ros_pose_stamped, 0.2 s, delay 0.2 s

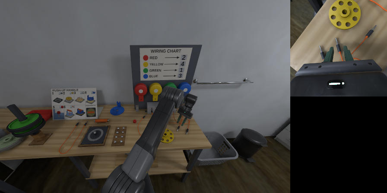R 364 -511 855, -20 46 -86, 92 40 0, 32. Base. Camera -84 -33 1484, 80 -29 -53, -34 -94 0
pose: {position: {x: 0.3641, y: -0.5113, z: 0.8545}, orientation: {x: -0.527, y: -0.809, z: -0.144, w: 0.218}}
gripper: {position: 0.0321}
base: {forward: 0.0000, left: 0.0000, turn_left: 0.000}

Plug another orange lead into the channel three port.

pose: {position: {x: 0.3625, y: -0.5082, z: 0.8223}, orientation: {x: -0.527, y: -0.809, z: -0.144, w: 0.218}}
